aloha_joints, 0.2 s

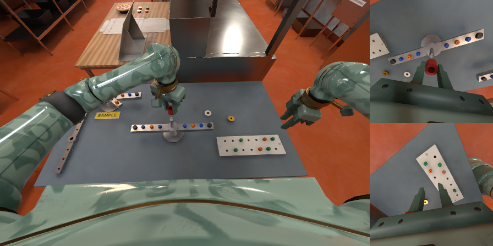R joints 18 71 -19 118 112 -119 3, 353 -403 187, 0 0 -100, -94 34 0, 34. L joints 66 18 -69 100 115 -132 93, 418 44 201, -1 -1 -100, 50 87 -1, 29. Torso joints 445. Base. Camera 103 -5 616, 51 -1 -86, -3 -100 0
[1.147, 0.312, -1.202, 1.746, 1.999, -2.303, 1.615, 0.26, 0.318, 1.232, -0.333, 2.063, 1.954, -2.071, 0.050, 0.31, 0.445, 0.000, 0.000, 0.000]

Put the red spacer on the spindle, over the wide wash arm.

[1.144, 0.320, -1.199, 1.754, 1.998, -2.302, 1.612, 0.17, 0.326, 1.231, -0.340, 2.070, 1.956, -2.078, 0.063, 0.31, 0.445, 0.003, -0.011, -0.001]
